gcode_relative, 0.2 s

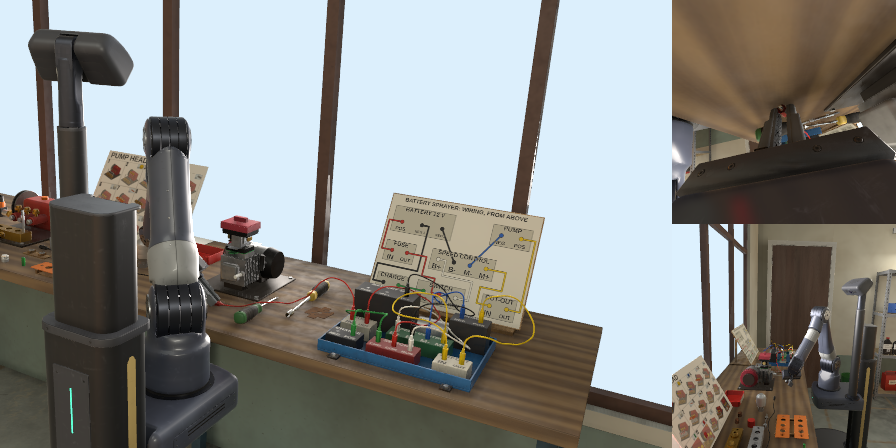R 339 106 20, 17 -68 -72, 97 23 2, 11. Base. Camera -975 -823 674, 88 40 -26, 43 -90 7

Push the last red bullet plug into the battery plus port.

G91 G1 X9.7 Y-25.2 Z26.7 A4.7 B-2.9 C-6.3 S0.0
